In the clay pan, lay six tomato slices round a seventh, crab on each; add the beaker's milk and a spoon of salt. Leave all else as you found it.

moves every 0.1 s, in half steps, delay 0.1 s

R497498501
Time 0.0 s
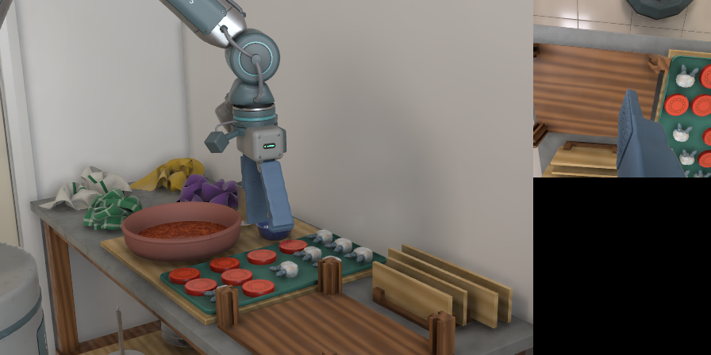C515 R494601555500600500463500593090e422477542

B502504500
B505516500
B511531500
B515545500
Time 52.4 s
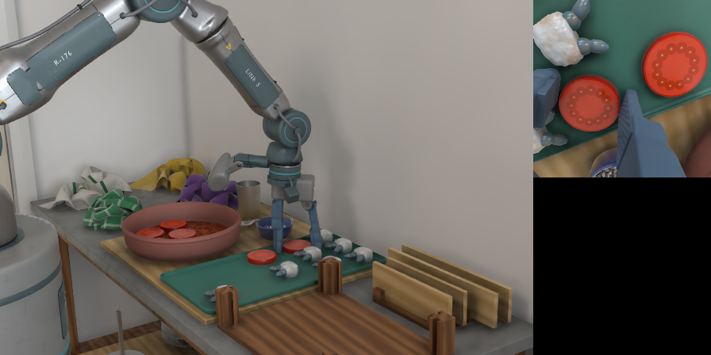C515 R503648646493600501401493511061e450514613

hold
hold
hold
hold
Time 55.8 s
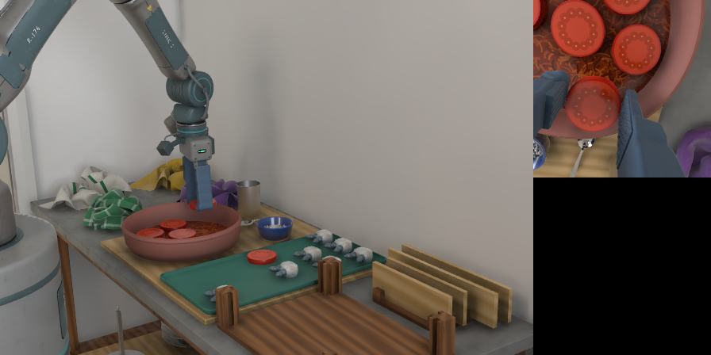C515 R456634681498600505459494591053e419497628

hold
hold
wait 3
R500496496
hold
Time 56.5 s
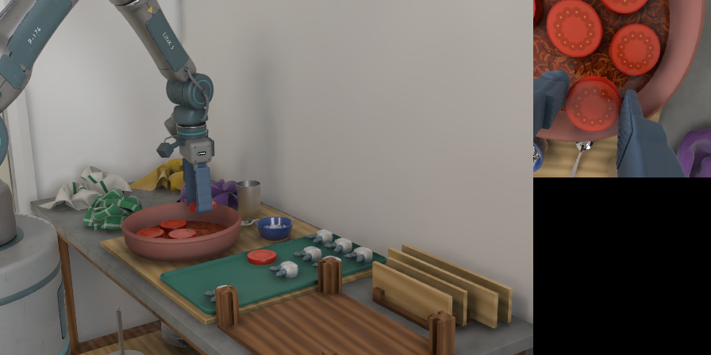C515 R456634682497600505459494591053e419497628

hold
hold
R498516496
R498534496
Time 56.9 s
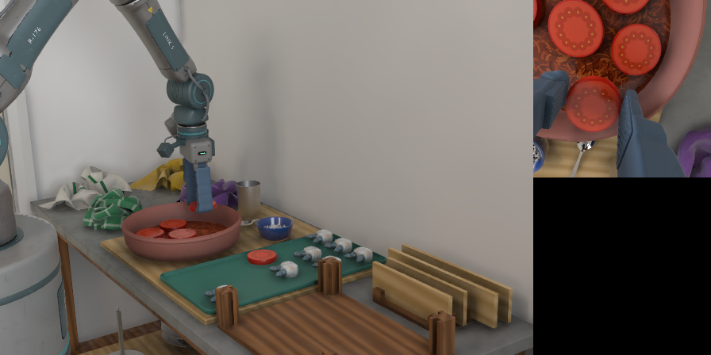C515 R456634681497600506459494591053e420497628

R498544496
R499538497
R499528497
R499518497
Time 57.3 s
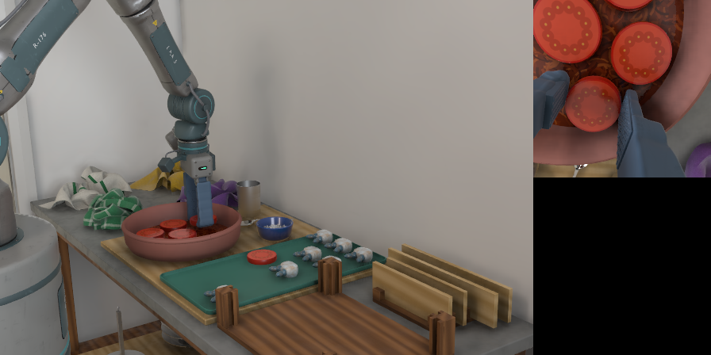C515 R456643681497600505459494591053e422502631

hold
R499500497
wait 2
R499498497500500500508
hold
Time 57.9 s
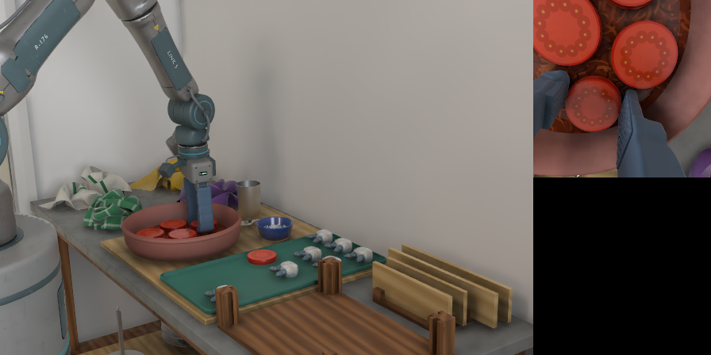C515 R456645681497600506459494591053e423503632

hold
hold
R498482499
R499454497
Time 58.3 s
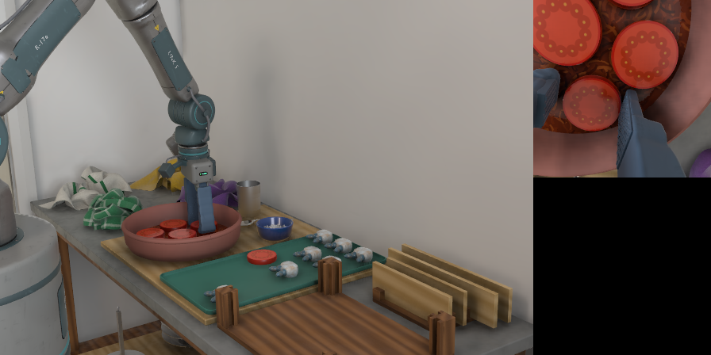C515 R456645681497600505459494591061e423503633

R510432487500506500500
R528426468500516500500
R550444446500528500500
R570470428500538500500
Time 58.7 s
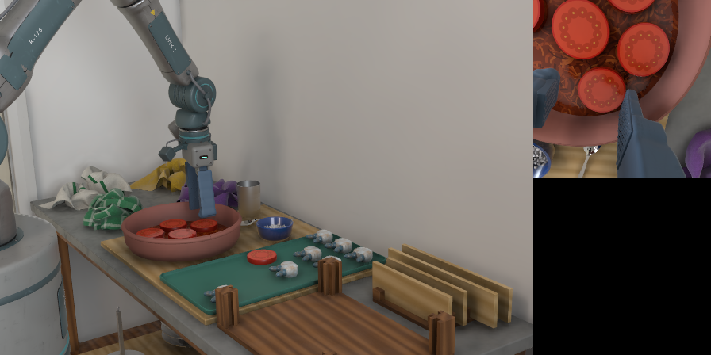C515 R458634679498600506463494593061e421497627

R581492417500544500504
R583498414500546500500
R580498415498546499500
R580496415498546499500
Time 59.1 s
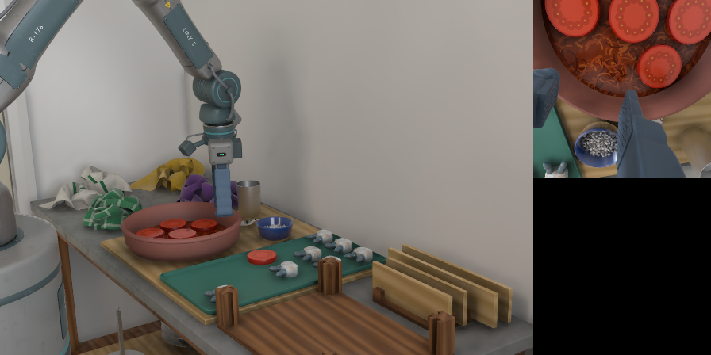C515 R474630663499600506491494599064e428494617

R580500415499544497500
R579506416499542497500
R562518434499534497500
R537532461500520500500
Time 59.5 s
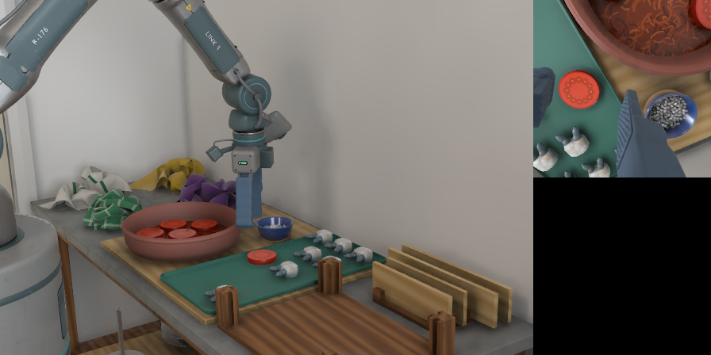C515 R491631647501600506523494597065e436496608

R514534485500508500500
R503518495
R498502499499500497500
hold
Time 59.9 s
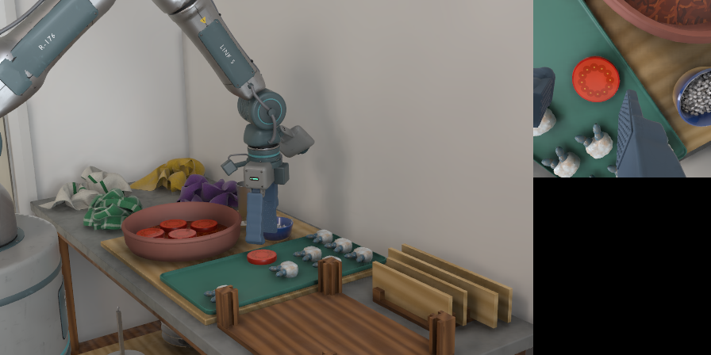C515 R496637642501600506532494594065e441500607

hold
R500526500
R500550500
R498558499
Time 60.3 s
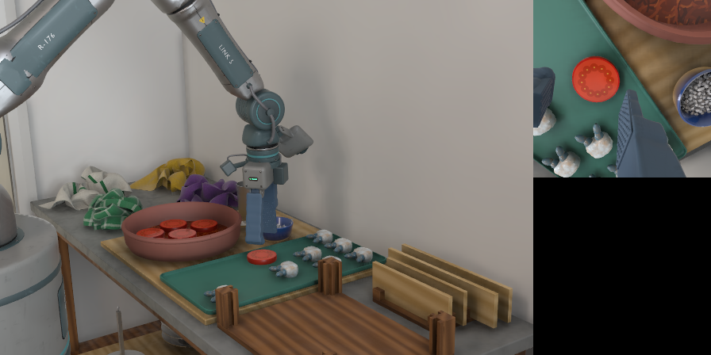C515 R496638642502600506532494594065e442501608

R498542499
R497522498
hold
hold
